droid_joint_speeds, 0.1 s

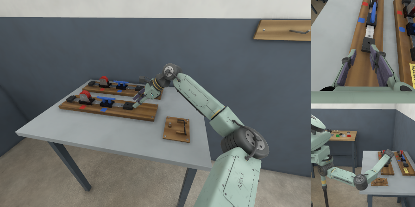R joints 25 87 -69 90 -66 75 -47, 710 331 82, -15 69 -71, 94 33 12, 38. Torso joints 578. Base. Camera 237 33 464, 75 31 -58, 38 -93 0

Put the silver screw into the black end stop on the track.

[0.24, 0.33, -0.01, 0.26, -0.15, 0.62, -0.80, 0.81, 0.000, 0.000, 0.000, 0.00]
